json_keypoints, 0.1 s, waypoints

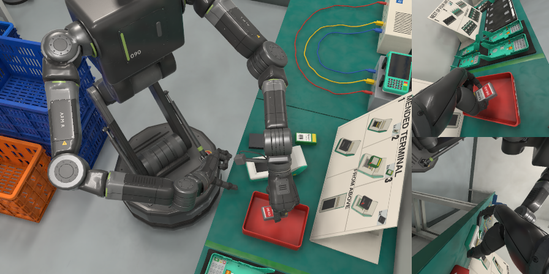R 458 11 42, 37 72 -58, -89 46 1, 91, tips 15 -6 124, 23 100 125, 6 99 125, -10 41 61, -21 39 56. L 645 17 78, 0 0 -100, -88 48 0, 18, tips 15 -24 124, 15 -71 125, 6 -45 63, -10 -42 56, -22 -42 51. Base. Camera 896 -366 1140, -45 30 -84, 61 79 -4
{"right": {"points": [413.6, -76.1, 111.5, 507.4, -14.8, 41.5, 409.3, 36.2, 42.1], "thumb": [15.1, -6.0, 124.1], "index": [23.4, 99.7, 125.2], "middle": [5.8, 99.3, 125.1], "ring": [-10.1, 40.7, 61.1], "little": [-21.3, 38.7, 56.4]}, "left": {"points": [644.4, 17.3, 197.7, 628.0, 26.3, 77.6, 661.7, 7.7, 77.7], "thumb": [15.2, -24.2, 123.7], "index": [14.8, -70.6, 124.9], "middle": [6.2, -44.6, 62.5], "ring": [-9.7, -42.1, 56.2], "little": [-21.9, -41.5, 51.2]}, "base": [0.0, 0.0, 0.000]}

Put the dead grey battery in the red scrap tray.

{"right": {"points": [434.3, -126.7, 136.7, 527.8, -65.2, 66.4, 429.0, -14.2, 67.4], "thumb": [14.5, -6.7, 124.1], "index": [23.0, 100.0, 125.2], "middle": [5.7, 99.5, 125.1], "ring": [-10.1, 41.5, 64.6], "little": [-20.7, 38.3, 57.6]}, "left": {"points": [651.1, 12.3, 154.8, 642.8, 17.6, 34.6, 663.7, 6.1, 35.0], "thumb": [18.2, -55.0, 112.6], "index": [19.7, -39.7, 113.7], "middle": [6.2, -44.7, 62.5], "ring": [-9.8, -42.3, 56.0], "little": [-21.4, -40.6, 51.8]}, "base": [-0.1, 0.1, 0.000]}
